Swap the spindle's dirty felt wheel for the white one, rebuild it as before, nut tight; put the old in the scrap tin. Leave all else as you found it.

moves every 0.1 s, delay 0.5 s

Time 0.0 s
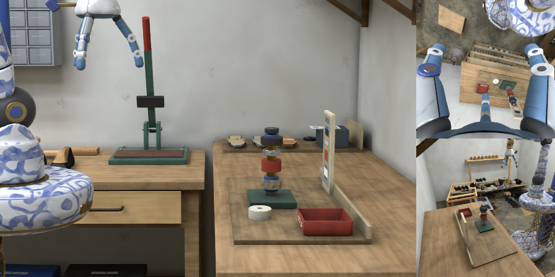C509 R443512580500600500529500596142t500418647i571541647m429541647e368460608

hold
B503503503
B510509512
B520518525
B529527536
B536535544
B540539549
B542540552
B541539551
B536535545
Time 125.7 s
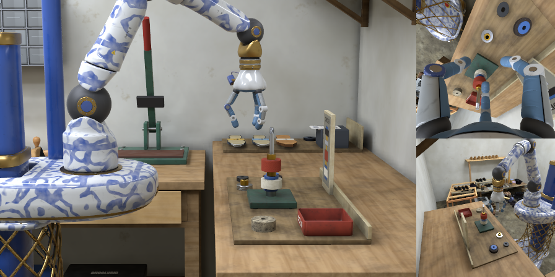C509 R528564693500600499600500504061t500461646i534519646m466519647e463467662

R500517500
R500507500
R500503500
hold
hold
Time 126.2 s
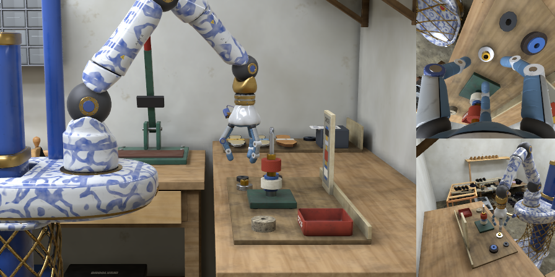C509 R526588698500600500600500504061t500461646i534519646m466519647e473474666

hold
R500507500t500501500i498499500m503499500
R500514500t500505499i493496498m508496498e510507499
R500523500t500501500i497499500m503498500
R500528500i501500500m498501500
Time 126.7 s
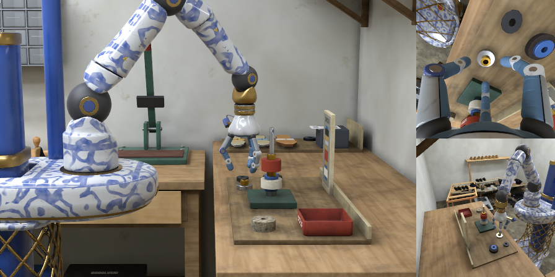C509 R526591698500600500600500505061t500461646i534519646m466519647e474475666

R500526500t500498501i503502501m496502501
R500518500
R500509499500500500500
hold
hold
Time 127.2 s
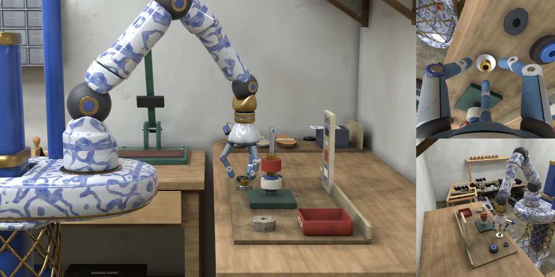C509 R526600698500600500600500505055t500463646i530518646m470517646e479479667

Rt500506500i496497500m504497500
Rt500511500i491495500m509495500
Rt500512500i490494500m510494500
Rt500505500i491495500m510494500
Ri499500499m502499499
Rt500507497i492494496m505497497
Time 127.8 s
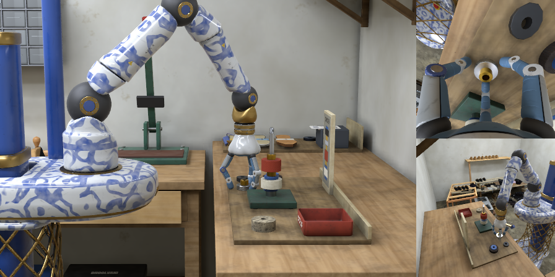C509 R526605698500600500600500505059t500462647i532519646m468519646e482481668

Rt500514494i485490492m512493494
Rt500517493i480486490m518490492
R501498500i482487491
R501493500
R500483500
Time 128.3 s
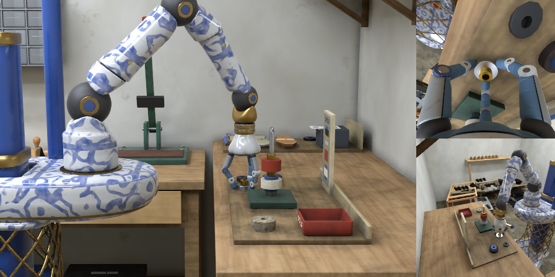C509 R526605698500600500600500505043t500471647i525515646m474515646e482481668

R499472500m516491493
R500462499
R501453498
R501448497i483486492
R502446496
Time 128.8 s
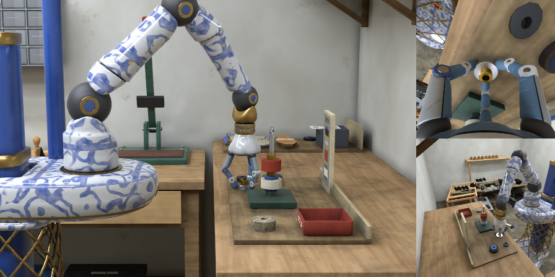C509 R526604698500600500600500505040t500473646i524514645m475514645e480480668

R503446494
R503447492
R504448489
R506449486
R508451482
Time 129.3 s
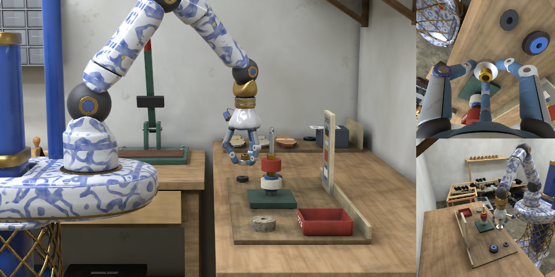C509 R526581697500600500600500505040t500473646i524514645m475515645e468470663

R510453477
R512459470
R515468462i483485491m515491494
R517480456
R518492454
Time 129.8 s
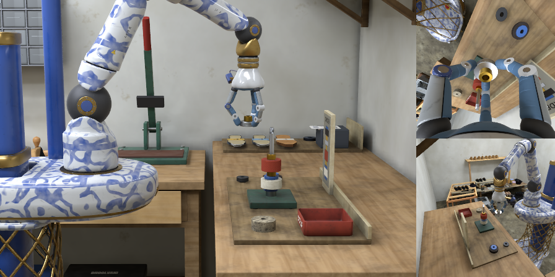C509 R529550690500600500600500505040t500473646i525514646m475515645e458464660

R517501459
R513507468
R508509479
R503509490
R501506498
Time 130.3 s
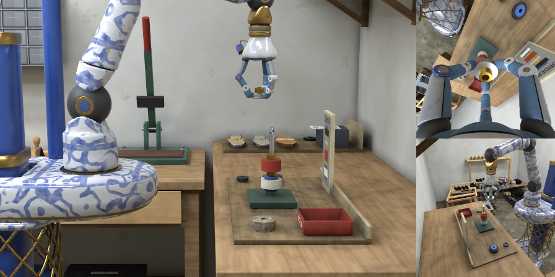C509 R537536670500600500600500505040t500473646i525513646m475515645e458464655

R500503500
R499501500
R499500500
hold
hold
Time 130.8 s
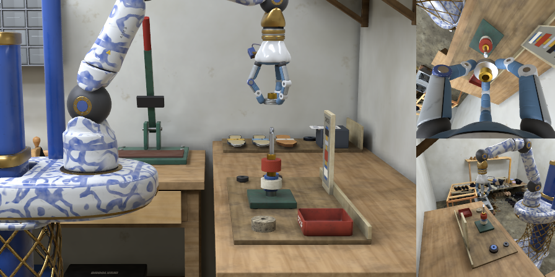C509 R541540660500600500600500505040t500473646i525513646m476515645e462466652

R500505500m513490494
R499511501
R499520501
R499525500
R500522500
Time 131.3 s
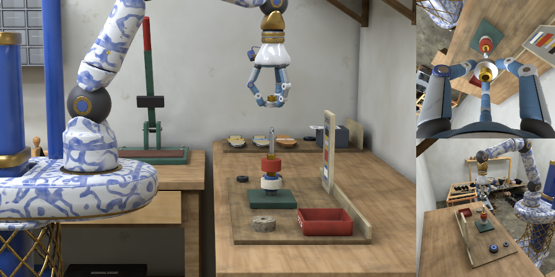C509 R541541660500600500600500505040t500473646i525513646m476515645e461466652

R500513500
R499506500t501516493i482485490m513491495
R499502500
R500501500
hold
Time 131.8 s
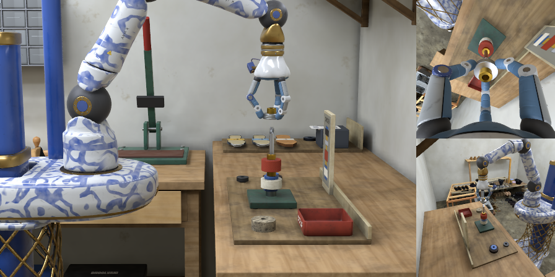C509 R541551660500600500600500505040t500473646i525513646m475514645e463467652

hold
hold
hold
R500500500
R500501500
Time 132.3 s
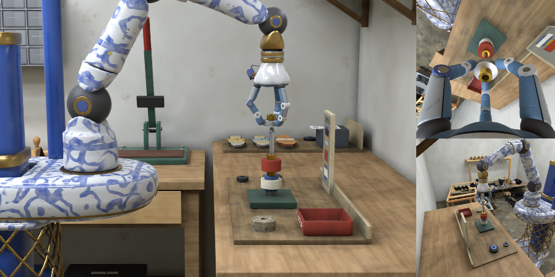C509 R541553660500600500600500505040t500473646i525513646m475514646e464467652

R500503500t501516493m512492495
R500504500
R500504500
R500503500
hold
R500500500
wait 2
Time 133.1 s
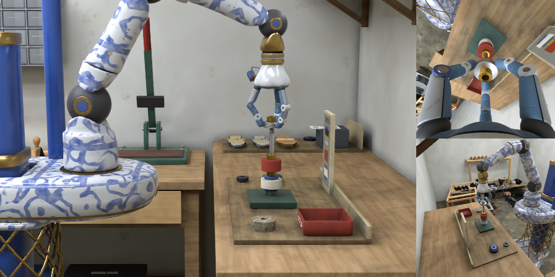C509 R541555660500600500600500505040t500473646i525513646m475514646e464467652

hold
R500503500t501517494i481484490m511492496
R500507500
R500507500
R500505500
R500503500
R500502500
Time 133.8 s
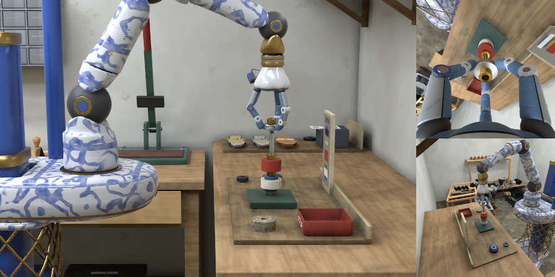C509 R541556660500600500600500505040t500473646i525513646m475514646e465468652

hold
hold
Rt501517493m511493496
hold
hold
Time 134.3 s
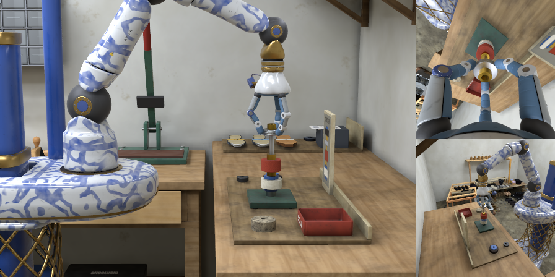C509 R541559661500600500600500505040t500472646i524513646m474514646e466468652

R499503500
R499509500
R499517500
R500522499t501518493
R500522499
R499517500t501517493i482484490
R499512500
R500508500t501518493
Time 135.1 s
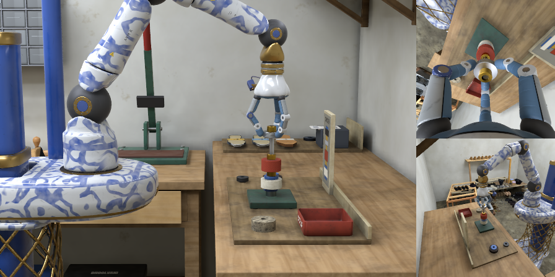C509 R541562661500600500600500505040t500472646i524513646m474514646e467469651

Rt501517493
Rt501516494
Rt501517493
hold
R500501500t501513495i486488493m508494497
